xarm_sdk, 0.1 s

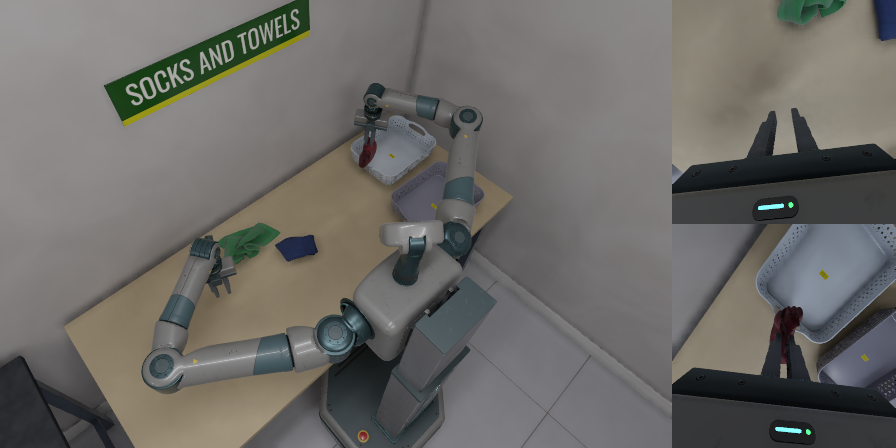R 639 -453 206, 5 -2 -100, -81 -58 -3, 9. L 506 357 141, 0 0 -100, -36 -93 0, 28. Base. Camera -237 527 1487, 42 -39 -82, -66 -75 1
right.set_servo_cartesian([638.8, -453.4, 205.7, -178.5, -2.4, -54.7])
right.set_gripper_position(62)
left.set_servo_cartesian([505.8, 357.4, 141.5, 180.0, -0.2, -21.1])
left.set_gripper_position(188)
base.move(0.0, 0.0, 0.0)

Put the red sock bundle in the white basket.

right.set_servo_cartesian([660.3, -535.0, 203.5, -177.2, -3.5, -66.2])
right.set_gripper_position(31)
left.set_servo_cartesian([505.7, 357.6, 141.4, 179.9, -0.2, -21.1])
